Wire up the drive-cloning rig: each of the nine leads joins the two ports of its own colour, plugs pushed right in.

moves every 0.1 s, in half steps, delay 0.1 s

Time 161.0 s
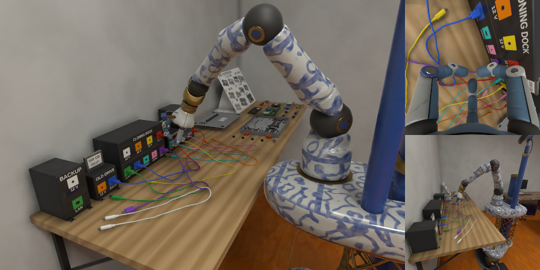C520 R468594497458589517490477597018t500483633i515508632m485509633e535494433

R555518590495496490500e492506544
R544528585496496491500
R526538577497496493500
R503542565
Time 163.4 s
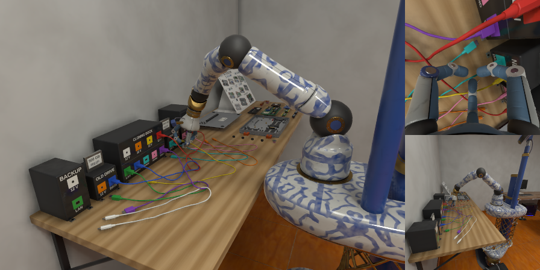C520 R472611527465593512485481597018t500483633i515508632m485509633e521512458

R480534483
R480538490500502500500
R485532498
R490522501
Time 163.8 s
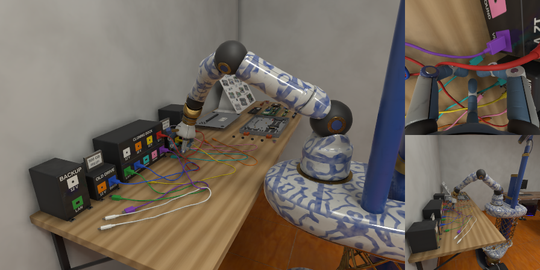C520 R467618522467593513486482597018t500483633i515508632m485509633e518516456

R495514501
hold
hold
hold
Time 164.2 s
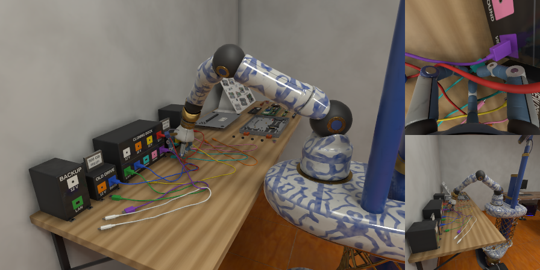C520 R466621521467593513486482597018t500483633i515508632m485509633e517517456

hold
R495508504498496499500
R492514505497494501500
R492516505
R497514505
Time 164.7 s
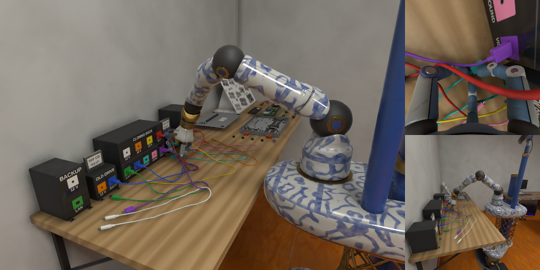C520 R466622522466593511484483597018t500483633i515508632m485509633e517518458

R498510503
hold
Rt500503500i498499500m502498500
Rt500505500i496498500m504497500
Ri496498500m504497500
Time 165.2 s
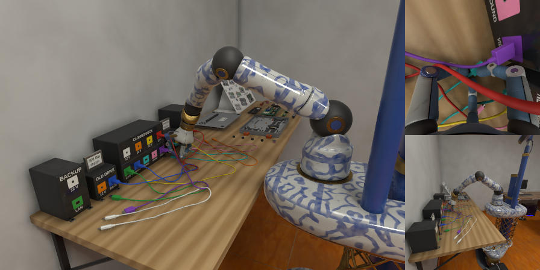C520 R465623522466593511484483597017t500484633i515508632m486509633e516519459

Rt500504500i496498500m504497500
Rt500501499i499499499m502499499
Rt500503498i496498498m504498497
Rt500505497i494497497m506497496
